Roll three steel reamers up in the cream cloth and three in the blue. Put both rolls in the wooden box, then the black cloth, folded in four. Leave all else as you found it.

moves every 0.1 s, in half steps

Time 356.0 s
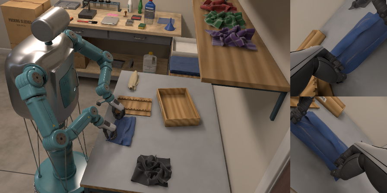C536 R466784529501600501600499493004t515532626i522550626m504553626e409727465 L475784575501600500402501521005t516467625i521447626m504447626e446719652

Rt500510499m500494500 Lt499493499i500506498m500506499
Rt501508499m500497500 Lt499491499m500503499
Rt501513496i499495498m500498498 Lt499492498i499504499m500503499
Rt502520494i498492497m500495497 Lt500485495i499507497m501505497
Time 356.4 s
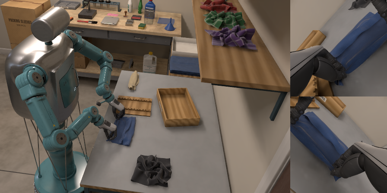C536 R466784530501600500600499493001t515533626i521547625m504550626e410727465 L475784575501600500402501521000t516465626i522451625m504450626e446719652

Rt502524492i498489495m500494497 Lt501479493i498512495m501508497
Lt501479492i498514494m501508496
hold
hold
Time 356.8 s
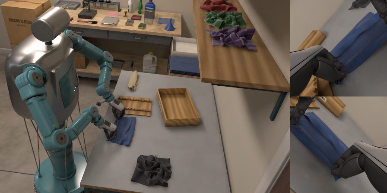C536 R466784530501600501600499493000t514535626i520549625m504550626e410727465 L475784575501600500402501521000t516464625i525453625m505451626e446719652

Li494510495
Li494509496
R499504494 L500502504i496511495
R496500495 L500500507t502480493e505494503
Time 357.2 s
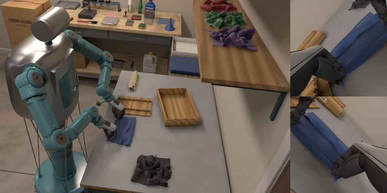C536 R466784530501600501600499493000t514535626i520549625m504550626e410727465 L475784575501600500402501521000t515463625i522452625m505451626e446719652

R496494495 L500494507
R496486495499500502500 L500488504501500503500
R500480496 L503482502
R507478497 L508478503
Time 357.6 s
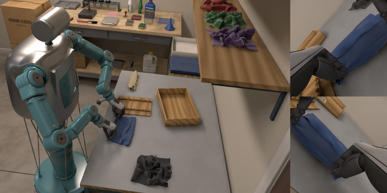C536 R466781529500600500600500493000t514535626i520549625m504550626e410726464 L475781575500600499402500522000t516463625i524452625m505451626e447717653

R512476496 L513476501
R515474495 L516474501
R513478494 L513478501
R510484495 L511484502
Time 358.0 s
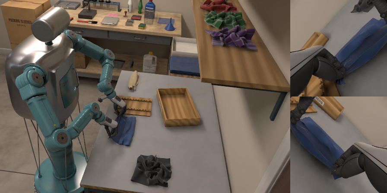C536 R468776529500600500600500493000t514535626i520549625m504550626e412725464 L478776575500600500402500522000t516463625i524452625m505451626e449715653

R508492495
hold
hold
hold
